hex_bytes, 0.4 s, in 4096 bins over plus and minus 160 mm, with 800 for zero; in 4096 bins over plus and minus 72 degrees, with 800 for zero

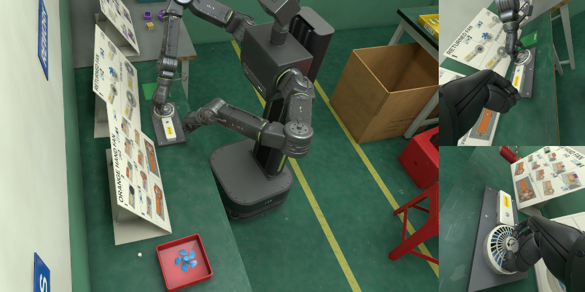R -139 1134 1107, 0 100 1, -25 1 -97, 15, tips 11 20 91, 17 57 92, 5 38 53, -8 36 47, -18 35 42. L -5 1045 925, 0 100 0, 83 0 -55, 0, tips 12 -40 100, 21 -39 103, 3 -42 105, -10 -42 102, -24 -44 92. Base. Camera 1169, 7 77 63, 100 -9 0

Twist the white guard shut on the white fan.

7E77FB7F07EE804D05FEE8098127F38008008008008008008008008008008008008087F57FD800800800FFF800800800800800800800800800800800800800800800804802801
